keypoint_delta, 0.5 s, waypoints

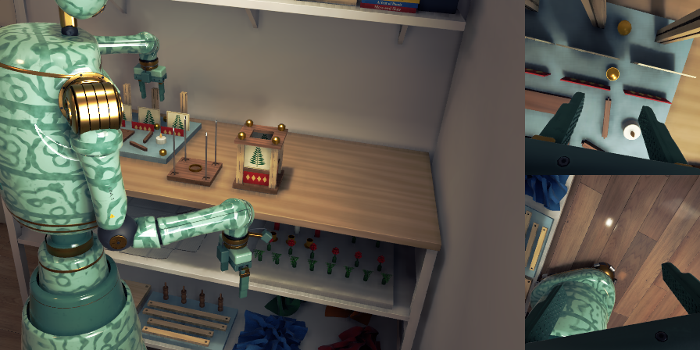R -23 904 1098, 0 100 0, 46 0 -89, 110. L -377 680 1879, 4 99 14, 97 -1 -25, 64. Base. Camera 1625, 3 47 88, 100 -6 0

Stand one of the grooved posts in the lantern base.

R500500500 L483476621 B500500500
